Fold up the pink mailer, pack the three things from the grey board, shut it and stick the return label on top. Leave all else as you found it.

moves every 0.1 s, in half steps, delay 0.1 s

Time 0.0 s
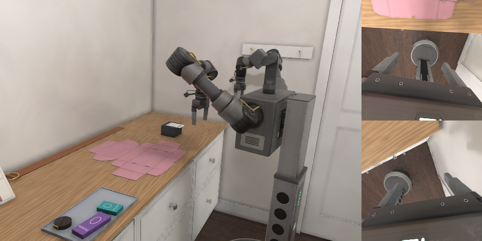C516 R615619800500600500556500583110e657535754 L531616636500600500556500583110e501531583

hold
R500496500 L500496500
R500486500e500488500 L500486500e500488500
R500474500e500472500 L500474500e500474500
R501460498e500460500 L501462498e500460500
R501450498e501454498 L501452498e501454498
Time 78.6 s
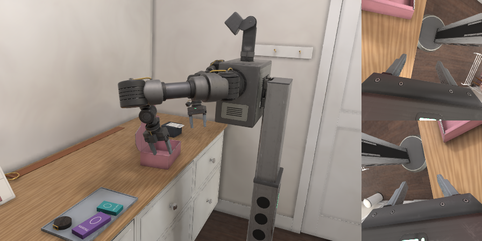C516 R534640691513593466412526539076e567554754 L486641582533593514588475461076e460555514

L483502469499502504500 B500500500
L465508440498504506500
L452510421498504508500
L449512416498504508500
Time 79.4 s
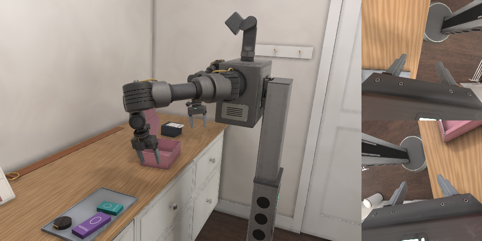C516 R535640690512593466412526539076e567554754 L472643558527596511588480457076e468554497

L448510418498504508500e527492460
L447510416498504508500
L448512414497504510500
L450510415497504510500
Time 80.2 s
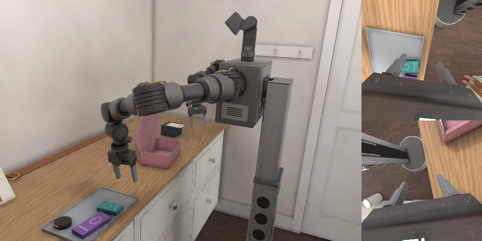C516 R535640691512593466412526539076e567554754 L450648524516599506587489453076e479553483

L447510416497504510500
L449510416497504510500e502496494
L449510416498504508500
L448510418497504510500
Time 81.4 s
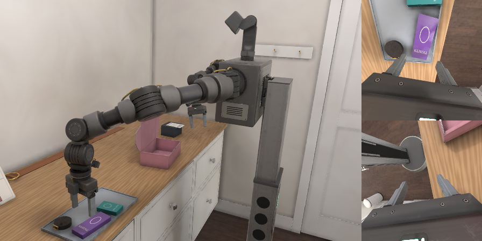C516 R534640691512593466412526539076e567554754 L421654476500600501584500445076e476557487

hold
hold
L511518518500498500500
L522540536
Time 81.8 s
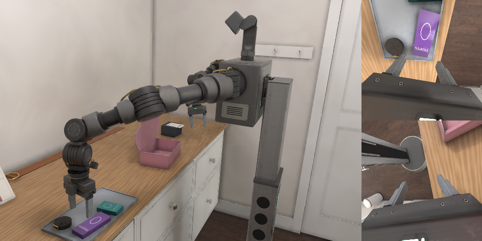C516 R535640691512593466412526539076e567554754 L420654476500600500583500445076e475557487

L528560545500498500500
L525566540
L515562526
L507552511
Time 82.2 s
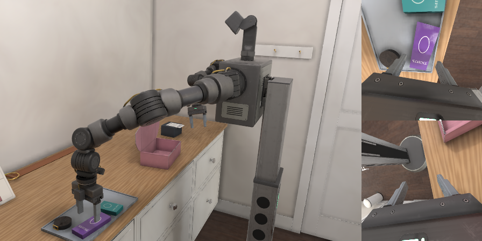C516 R535640691512593466412526539076e567554754 L425665483500600500584500446076e477561486

L502540501e492518512
L500528500
L500512500
hold
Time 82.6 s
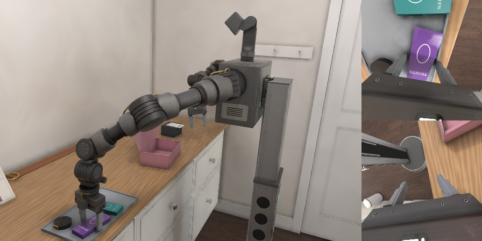C516 R534640690512593466412526539076e567555754 L426674485500600500584500446076e476566488

hold
L500500500500500500460
L500500500500500500460
L500500500500500500460
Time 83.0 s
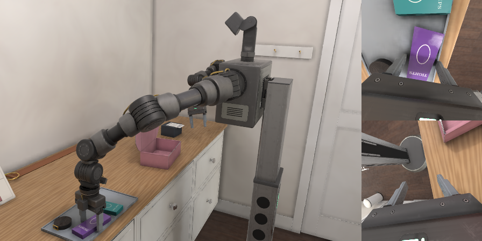C516 R535640691512593466412526539076e567554754 L426674485500600500584500446072e476566489

L500500500500500500460
L500500500500500500490
L500500500500500500490
L500500500500500500490
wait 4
L500478500
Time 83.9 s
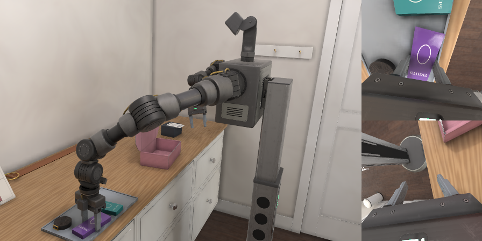C516 R535640691512593466412526539076e567554754 L426674485500600500584500446056e476566489

L500454500
L502424501
L506412508
L513416531500498500500
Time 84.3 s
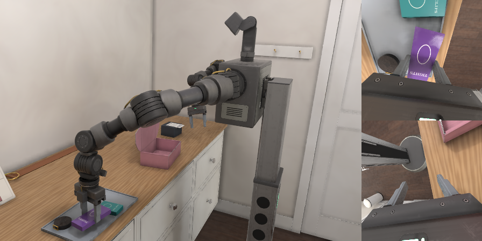C516 R534640690513593466412526539076e567554754 L426663485499600500584500446056e478561485

L523434558501496498500
L531460579501496498500
L533480593501496498500
L536492598501494498500e494492506
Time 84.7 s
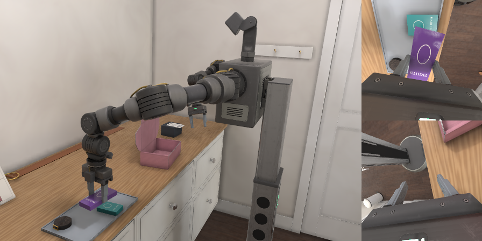C516 R535640691512593466412526539076e567554754 L431652497500600500585500448056e482554480

L537494600500494500500e490492511
L537494600500494500500e484494518
L540494597
L538494596501496498500
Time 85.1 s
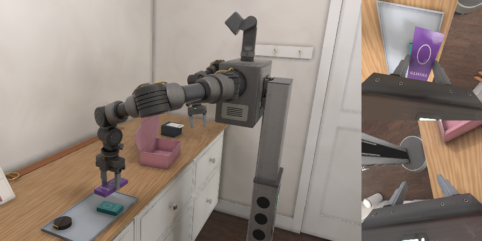C516 R535640691512593466412526539076e567554754 L439650517499600499588500452056e480553482

L538494596501494498500
L538494598503494499500
L538492598502496501500e461498550
L538492596500496500500
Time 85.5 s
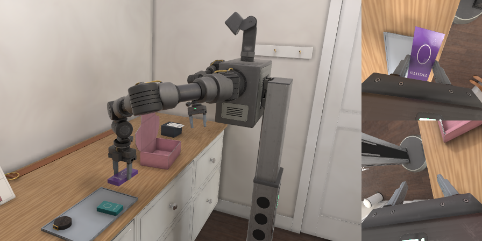C516 R534640691513593466412526539076e567554754 L447649537500600500589500455056e474554489

L538494596500496500500
L538496596501494498500
L536498598
L538498596501494498500
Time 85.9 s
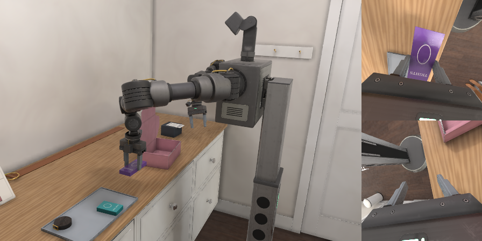C516 R535640691512593466412526539076e567554754 L453648555500600500591500458056e466554501

L538500596500494500500e462502591
L538498598500494500500e466498594
L538498598e469486603
L535500600500496500500e474484607
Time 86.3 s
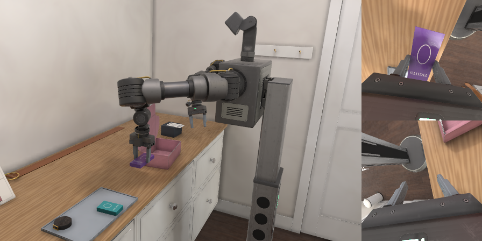C516 R534640691512593466412526539076e567554754 L462648577500600500593500462056e458555520

L533500599500496500500
L531498600500494500500
L529498600
L527500599502496501500
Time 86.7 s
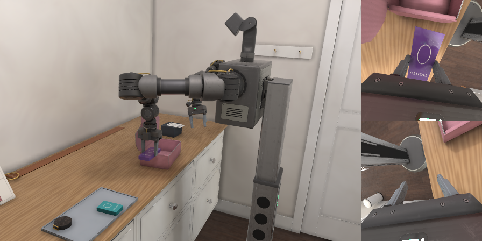C516 R534640691512593466412526539076e567555754 L469648597500600499594500465056e454554542

L526498601503496499500e508492607
L526498601502496501500e513480609
L524498602500496500500e520486607
L526500601500496500500e525500598
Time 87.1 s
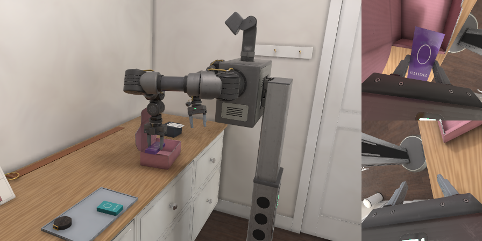C516 R534640691512593466412526539076e567554754 L473648615500600500594500467056e455552564

L525496600500496500500e530502596
L527498599502496501500e534504591
L525498600502496501500
L525504598502496501500
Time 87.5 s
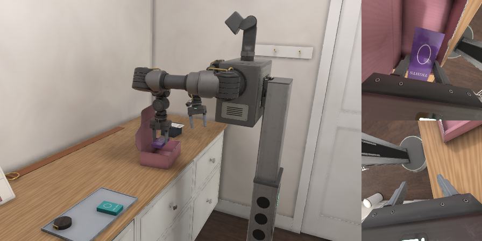C516 R534640691513593466412526539076e567554754 L479648639500600500596500471056e462553584

L524514594500496500500
L519544571500496500500
L511574545
L505592518
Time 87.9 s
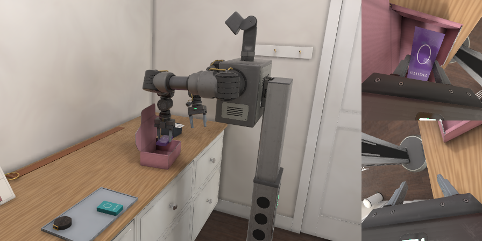C516 R535640691512593466412526539076e567554754 L483652655501600499596499473056e471557601

L499592504
L499574497
L499554497
L501536498
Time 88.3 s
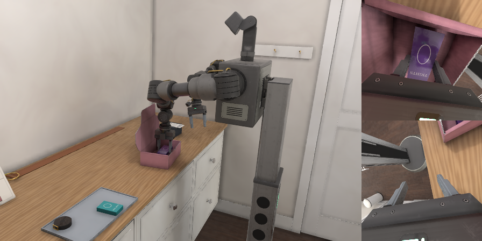C516 R534640691512593466412526539076e567554754 L484669658501600500596499473056e476570605

L501524498501500503515
hold
L499502497500500500500
L498500499
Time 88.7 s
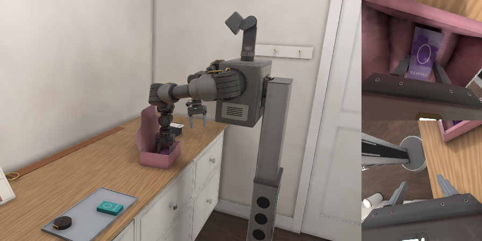C516 R535640691512593466412526539076e567554754 L484675657500600500596500473066e478574605

L500500500
hold
hold
hold
L500466500
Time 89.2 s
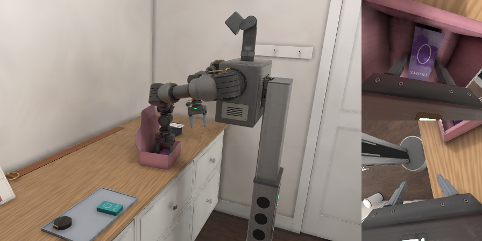C516 R535640691512593466412526539076e567554754 L484675657500600500596500473071e478574605

L501432498
L501406498
L501404490498500499516
L494414467496502501500e472430476
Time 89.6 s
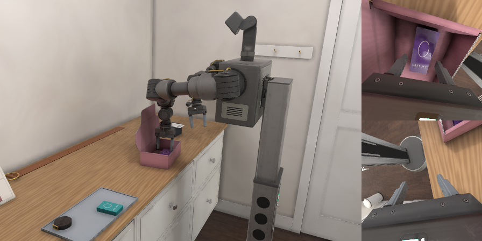C516 R534640691512593466412526539076e567554754 L484663657500600500596500473071e474566604

L486436439493504502500e468426469
L477464415489506503500e468444456
Re498500499 L475486402486506504500e470466450
L473496395486506504500e472464451
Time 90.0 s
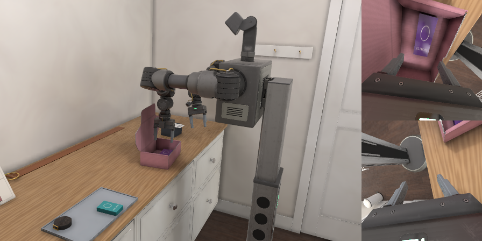C516 R535640691512593466412526539076e567554754 L482650647498600496596501471087e468553597

L475498395486508504500e474464452
L475498395486508504500e476472450
L474498397486508504500
L474498397486506504500
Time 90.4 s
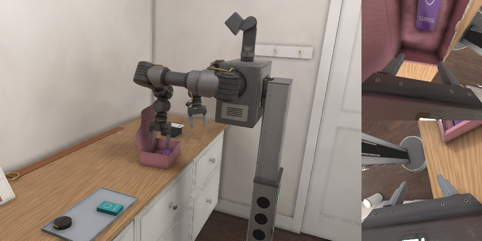C516 R534640691512593466412526539076e567554754 L476649625494599487594501466087e463547587

L474498397486506504500
L474498397486506504500
L474498397486508504500
L471498400488508505500e485490441
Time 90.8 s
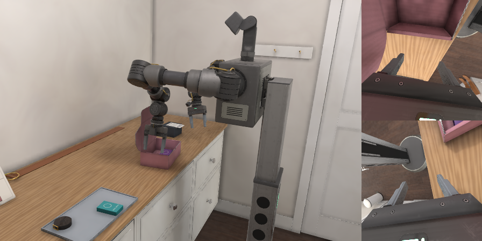C516 R534640691512593466412526539076e567554754 L471649604491597479592500461087e458545575

L467498401490508505500e487486437
L455498404493508502500e487486422
L448498408496508501500e488492408
L443502408498508499500e491502396
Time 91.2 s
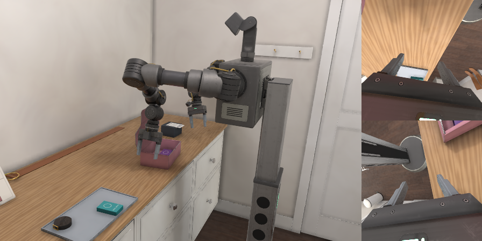C516 R534640691512593466412526539076e567554754 L464648584486595473590500456087e455543561

L442500412500508500500e497498398
L443500410500508500500
L444500413499508502500
L442500412499508502500
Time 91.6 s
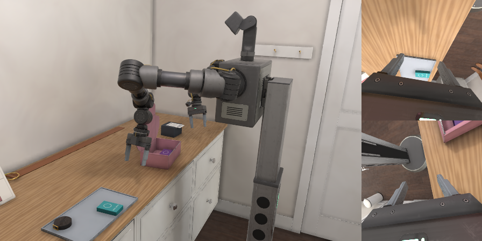C516 R534640691512593466412526539076e567554754 L452648566485595473587499451087e454542540

L441502414500510500500e519508401
L442504412500510500500e524516400
L442506412499508502500e527516408
L442506412499508502500e529522417
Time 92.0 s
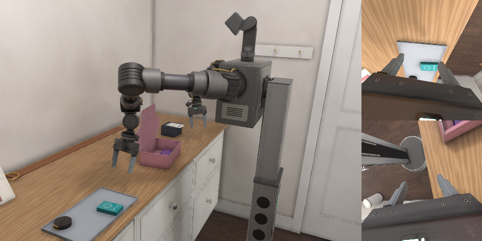C516 R535640691512593466412526539076e567554754 L440649548484595474583499445087e458544520

L441506414500508500500e531526422
L441504414500508500500e530522432
L442508412499508502500e530524440
L441506414499508502500e525516454
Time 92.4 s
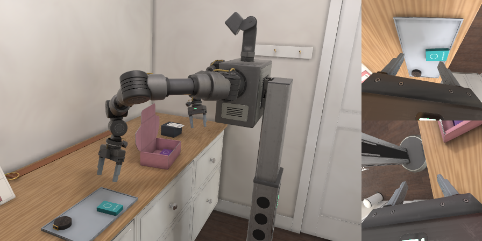C516 R535640691512593466412526539076e567554754 L428650530483595475580499440087e464548505

L441506414499508502500
Re498500499 L441506414501508503500e518516470
L441508414500508500500e516520478
L441506414500508500500e507518490
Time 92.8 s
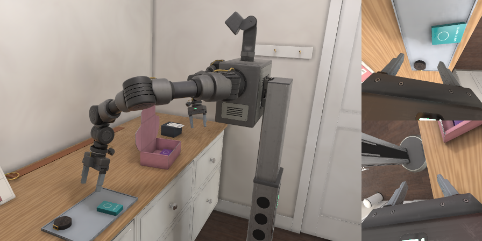C516 R535640691512593466412526539076e567554754 L416652512481595476577500436087e468552497

L441506414499510502500e500510500
L441506416499510502500e494512511
L444506419499508502500e490524518
L454506433499506502500e489530520
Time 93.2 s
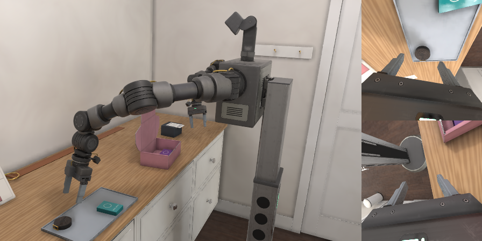C516 R534640691512593466412526539076e567554754 L405653496479595477573500432087e469555496

L466504449500506500500
L479502474
L492500491
L499500502499500502500
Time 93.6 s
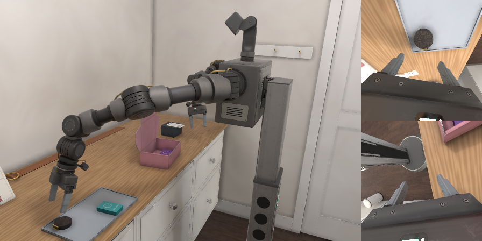C516 R534640690512593466412526539076e567554754 L396654483479595479570500428087e466560501

hold
hold
L506522508
L510546516
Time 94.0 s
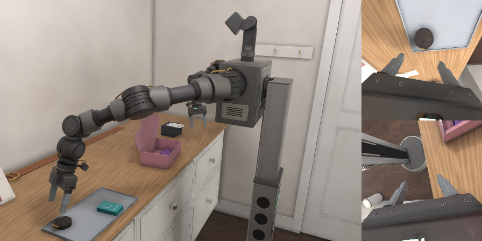C516 R535640691512593466412526539076e567554754 L396654483478595478570500428087e467560501

L511564518
L508568513
L506562508
L503546503
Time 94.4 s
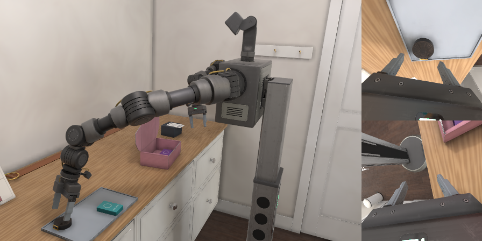C516 R534640691512593466412526539076e567554754 L398664486478595478570500429087e466567503

L502532501
L503522499
L500512500
hold
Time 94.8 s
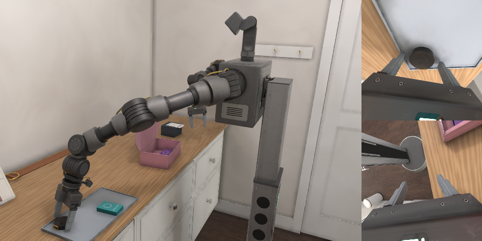C516 R534640691512593466412526539076e567554754 L398673486478595478570500429087e466573507

hold
L500498500500500500460
L500498500500500500460
L500500500500500500460
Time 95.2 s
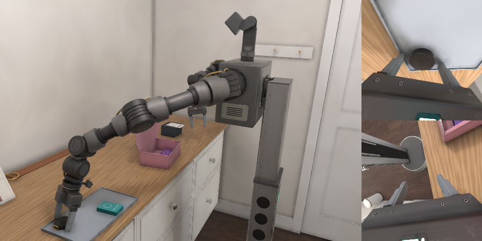C516 R534640691512593466412526539076e567554754 L398674486478595479570500428087e466574507

L500500500500500500460
L500500500500500500490
L500500500500500500490
L500500500500500500490
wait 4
L502480501
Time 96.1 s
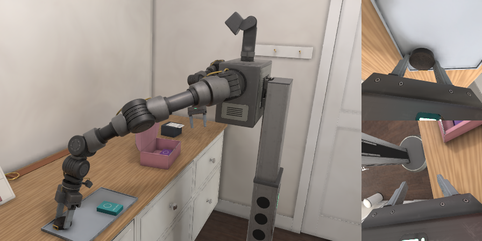C516 R535640691512593466412526539076e567554754 L398674486478595479570500428061e466574508

L502456501
L500426500
L504412506500498500500
L519416525500496500500
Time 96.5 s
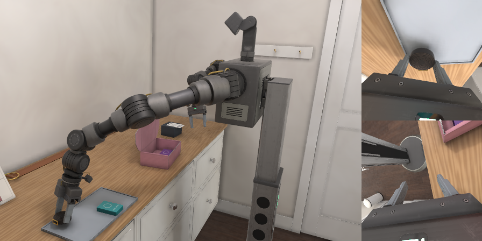C516 R534640691513593466412526539076e567554754 L398668486478595478570500429061e467567503

L535434549500494500500
L547462570500494500500
L554482580500492500500e504478489
L557494585501492498500
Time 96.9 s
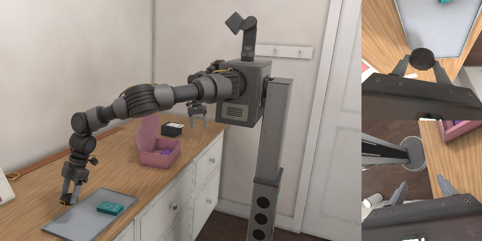C516 R535640691512593466412526539076e567554754 L403653493478595478572501431061e470556494

L556496587501492498500
L558496588501490498500
L558496588501490498500
L559496586500490500500
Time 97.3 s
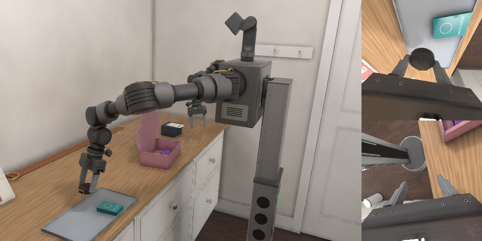C516 R534640691513593466412526539076e567554754 L416651513479595476576501435061e470554494

L558496588500492500500
L559496586501492498500e471488550
L559496586501492498500e467478565
L558496588501490498500e464472574
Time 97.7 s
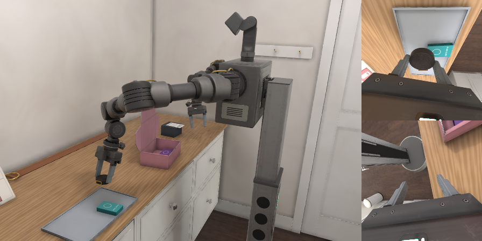C516 R534640690512593466412526539076e567554754 L428650530480595475580501440061e466554501

L558496588501490498500e464478579
Re500500500 L557496585499492497500e468478586
L559496584498492499500e471486591
L559498584500492500500e475484597
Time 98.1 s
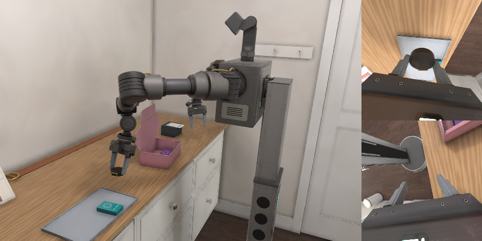C516 R534640691512593466412526539076e567554754 L439649548483595474584500445061e459549517

L559498586501490498500e480484596
L559500586501490498500e485490600
L559500586500492500500e490482610
L557502583500492500500e497490608
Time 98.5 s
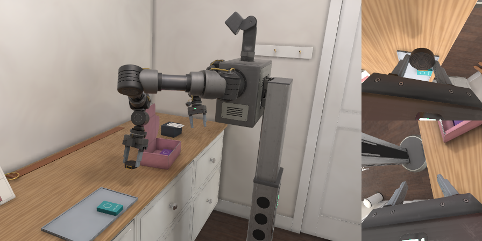C516 R534640691512593466412526539076e567554754 L451648565484595473587500451061e454546537

L554498587500492500500e501496601
L556502587501492498500e508506599
L551500590500492500500e516490612
L542500591500490500500e522490608
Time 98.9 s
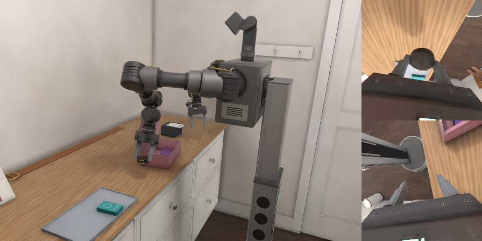C516 R534640691512593466412526539076e567554754 L463649582486595472590500456061e455545559

L532498596500490500500e524494596
L529500600501488498500
L526498601501488498500e534496591
L525500598502490501500e543494594
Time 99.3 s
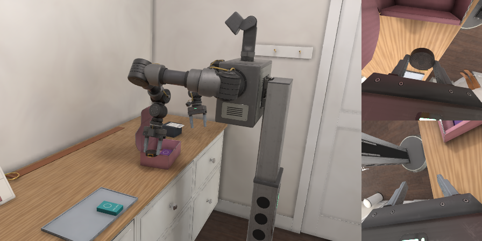C516 R535640691512593466412526539076e567554754 L470649602488595471593500463061e460544580

L523500598502490501500e544496586
L523506598500490500500
L521516593500488500500
L517548566
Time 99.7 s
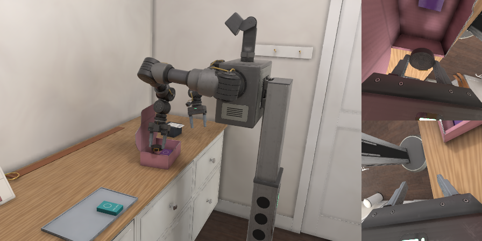C516 R535640691512593466412526539076e567554754 L475649622491595470595500470061e469545598

L509576538
L503592516502500501500
L499588502
L499572497
